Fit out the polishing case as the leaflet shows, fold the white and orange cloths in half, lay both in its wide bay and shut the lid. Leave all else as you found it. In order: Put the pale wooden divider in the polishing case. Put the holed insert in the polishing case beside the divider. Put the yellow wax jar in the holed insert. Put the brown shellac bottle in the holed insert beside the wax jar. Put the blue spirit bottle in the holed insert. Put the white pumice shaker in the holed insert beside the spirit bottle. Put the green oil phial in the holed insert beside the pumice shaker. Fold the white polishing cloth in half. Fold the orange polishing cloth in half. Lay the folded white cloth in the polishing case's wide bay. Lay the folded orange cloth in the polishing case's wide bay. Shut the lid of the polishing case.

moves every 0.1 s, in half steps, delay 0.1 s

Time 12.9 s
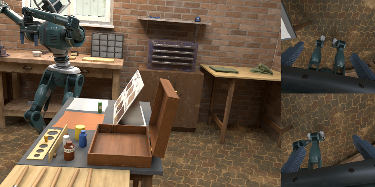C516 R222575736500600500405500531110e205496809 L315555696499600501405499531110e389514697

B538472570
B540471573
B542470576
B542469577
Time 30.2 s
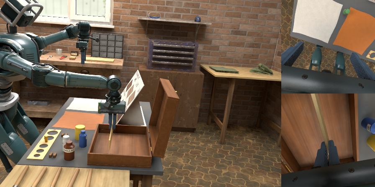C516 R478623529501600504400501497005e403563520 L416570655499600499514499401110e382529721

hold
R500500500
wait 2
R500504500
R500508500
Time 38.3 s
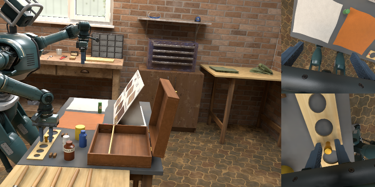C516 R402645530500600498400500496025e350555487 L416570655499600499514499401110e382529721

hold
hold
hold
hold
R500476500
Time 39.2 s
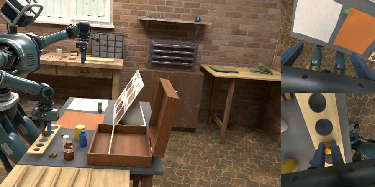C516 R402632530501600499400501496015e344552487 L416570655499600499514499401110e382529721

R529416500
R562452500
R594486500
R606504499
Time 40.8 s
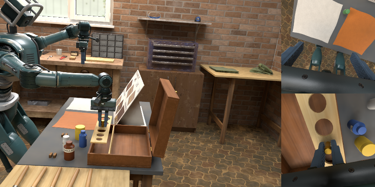C516 R467620530500600499400500496015e395563510 L416570655499600499514499401110e382529721

hold
R500502500
R498514499499500497500
R498526499
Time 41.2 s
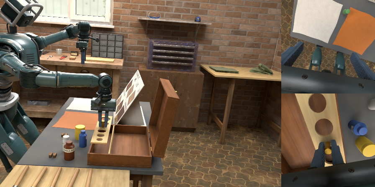C516 R467621530501600499400501496015e394563510 L416570655499600499514499401110e382529721

R499532497499500497500
R501530498499500497500
R500528500
R500522500
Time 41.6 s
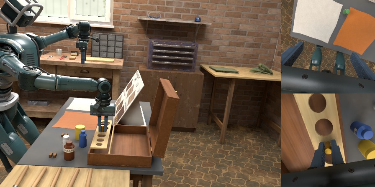C516 R467628530502600499400502497015e394565509 L416570655499600499514499401110e382529721

R500512500
hold
hold
R499500502
R500504500
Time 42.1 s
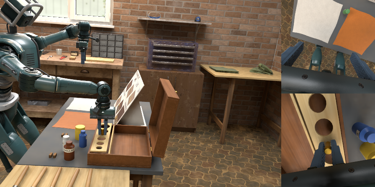C516 R467630530502600499400502497015e394566510 L416570655499600499514499401110e382529721

R500508500
R500510500
R500512500
R500512500
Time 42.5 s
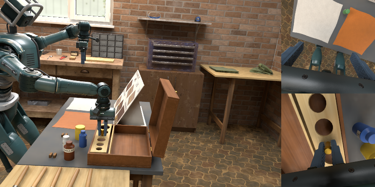C516 R467632530502600499400502497015e394567510 L416570655499600499514499401110e382529721

R500510500
R500510500
R500510500
R500510500
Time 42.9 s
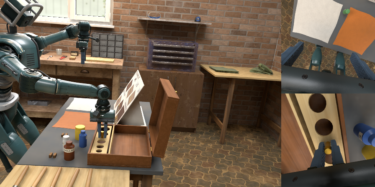C516 R467634530502600499400502497015e394568510 L416570655499600499514499401110e382529721

R500510500
R500510500
R500510500
R500510500
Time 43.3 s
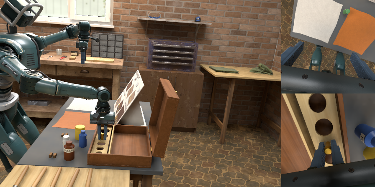C516 R467637530502600499400502497015e394569511 L416570655499600499514499401110e382529721

R498508499
hold
hold
R500500500
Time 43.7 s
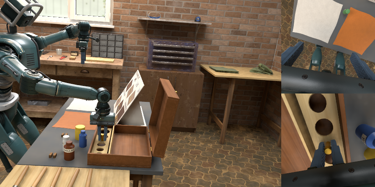C516 R467637530502600499400502497015e394569511 L416570655499600499514499401110e382529721

hold
hold
hold
R500500500500500500515
hold
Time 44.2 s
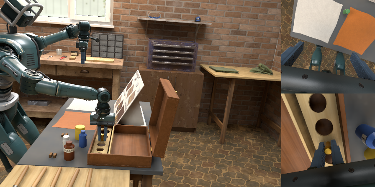C516 R467638530502600499400502497021e394569511 L416570655499600499514499401110e382529721

hold
hold
R500496500
R500482500
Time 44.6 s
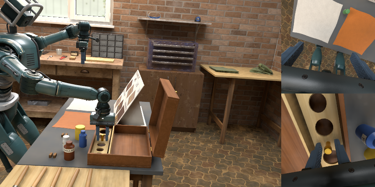C516 R467637530502600499400502496030e394569511 L416570655499600499514499401110e382529721

R497464501
R493444503
R483436511500500500515
R455454528
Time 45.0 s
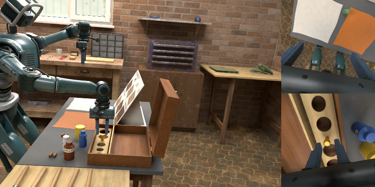C516 R465626531502600499400502497031e393565508 L416570655499600499514499401110e382529721

R431478543502500501527
R420494548
R419502550501500503519
R426504547
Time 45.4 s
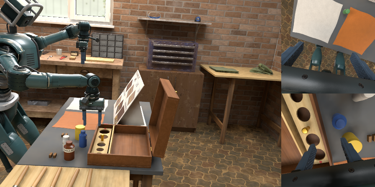C516 R447623542502600499400502496068e384563501 L416570655499600499514499401110e382529721

R435504541502500504506
R451502530
R468502520
R483502511
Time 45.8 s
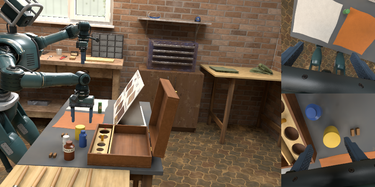C516 R438624548501600499400501496073e380563498 L416570655499600499514499401110e382529721

hold
R500500500
hold
R500504500
R500518500
R501532498500500500495
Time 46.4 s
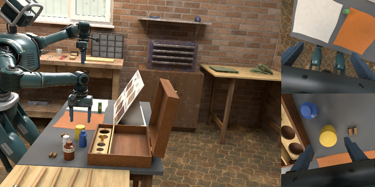C516 R437625548501600500400501497073e380564498 L416570655499600499514499401110e382529721

R501534498
R500530500499500502495
R500524500
R500520500
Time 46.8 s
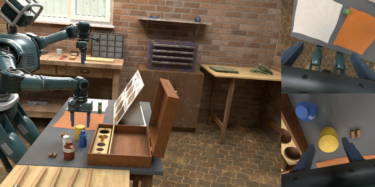C516 R437632548500600499400500496063e381566499 L416570655499600499514499401110e382529721

R500510500
hold
R500500500501500498478
hold
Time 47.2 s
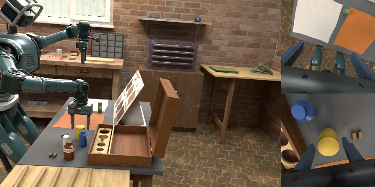C516 R438634548500600499400500496054e381566499 L416570655499600499514499401110e382529721

R498500499500500500500
hold
hold
R500500500500500500494
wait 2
R500476500
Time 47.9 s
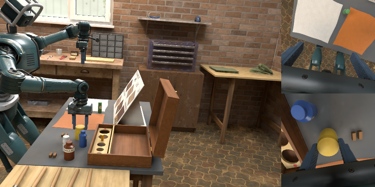C516 R437634548501600500400501496046e381566499 L416570655499600499514499401110e382529721

R502450501
R506424502
R514412504
R547432512e536480522
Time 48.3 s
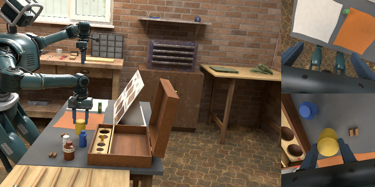C516 R438621548501600500400501496046e381563499 L416570655499600499514499401110e382529721

R583462519
R602486524
R600500526
R584516522
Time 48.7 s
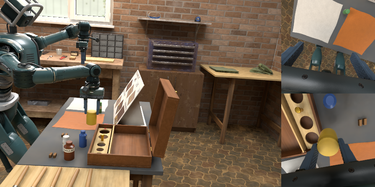C516 R456614552499600500400499496046e396562511 L416570655499600499514499401110e382529721

R559530515
R530542505
R510542499
R500526500
